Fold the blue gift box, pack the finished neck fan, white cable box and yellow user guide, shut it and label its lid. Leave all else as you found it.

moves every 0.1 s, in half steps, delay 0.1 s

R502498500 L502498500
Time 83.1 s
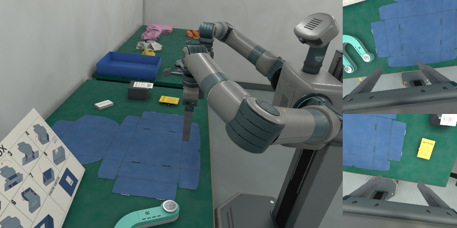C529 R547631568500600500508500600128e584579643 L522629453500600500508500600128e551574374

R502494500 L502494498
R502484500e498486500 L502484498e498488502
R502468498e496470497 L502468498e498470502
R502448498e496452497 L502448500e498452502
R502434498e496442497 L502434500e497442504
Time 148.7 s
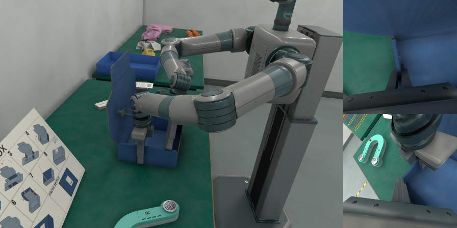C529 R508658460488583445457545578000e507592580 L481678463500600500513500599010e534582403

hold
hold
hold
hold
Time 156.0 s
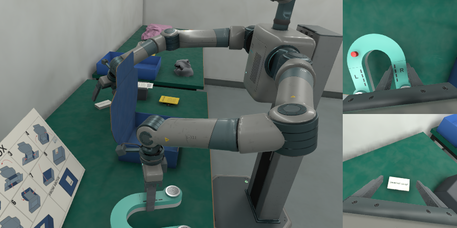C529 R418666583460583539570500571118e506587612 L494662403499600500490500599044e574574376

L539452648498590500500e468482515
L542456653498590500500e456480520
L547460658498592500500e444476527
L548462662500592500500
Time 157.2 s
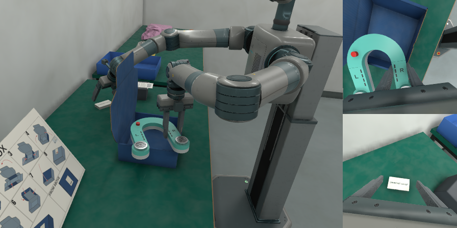C529 R418666583460583539570500571118e506587612 L511648476500600500598500520044e538566400

L481520602500560500500
L482520564500538502500
hold
hold
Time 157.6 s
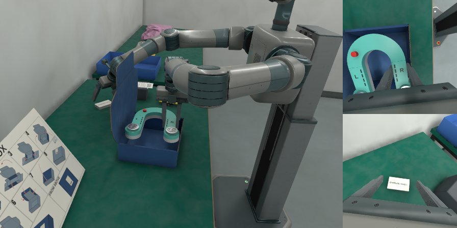C529 R418666583460583539570500571118e506587612 L509651492501600499599499488044e528568411

hold
L501496502501500502500
hold
L500500502
L500518500
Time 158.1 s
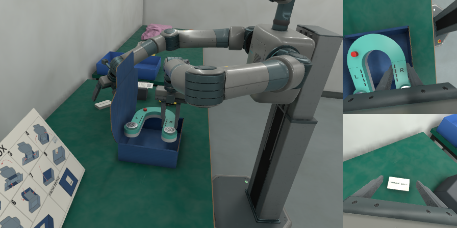C529 R418666583460583539570500571118e506587612 L508652492501600500599499487044e528568412

L500542498
L500574498e492544506
Re500506492 L500596500e491556510
L502604500e493562511
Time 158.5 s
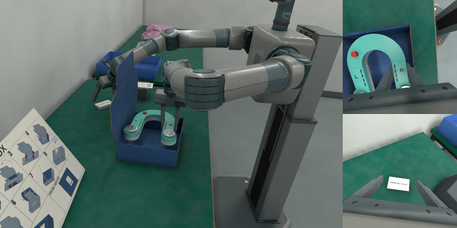C529 R418666583460583539570500571118e506587612 L508659492501600500599499487044e527574412

L502600500e495564511
L502580499e498554510
L502558500e499538506
L502534500
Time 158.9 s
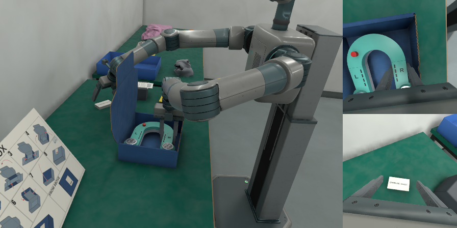C529 R418666583460583539570500571118e506588612 L508675492501600500599499487044e526582413

L504516501500500502510
L501504502
hold
hold
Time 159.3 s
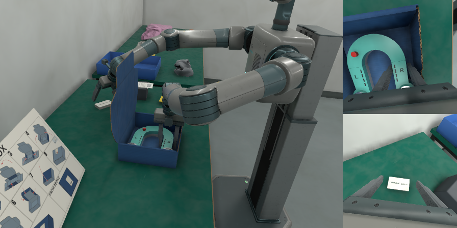C529 R418666583460583539570500571118e506588612 L508678492500600500599500487054e526584414

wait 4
L502498499
hold
hold
hold
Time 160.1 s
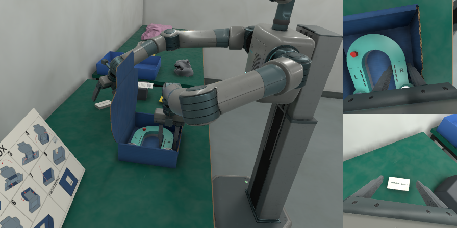C529 R418666583460583539570500571118e506588612 L508678492500600500599500487054e526584414

hold
L502472500
L502440500
L502396500
L502368499
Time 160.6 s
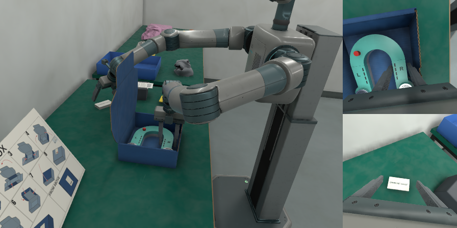C529 R418666583460583539570500571118e506588612 L508671492500600500599500487054e527580413

L507358481e522414470
Re498500491 L511366455e539418452
L519392416e569436422
L525418383e592458403
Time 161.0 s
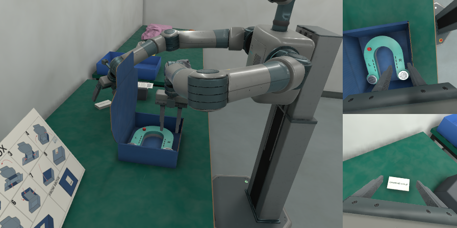C529 R418666583460583539570500571118e506587612 L509651486499600500599501487054e532567406

L531440359e614478390
L533446350e629488388
L533446350e635490398
L533444350e639496407
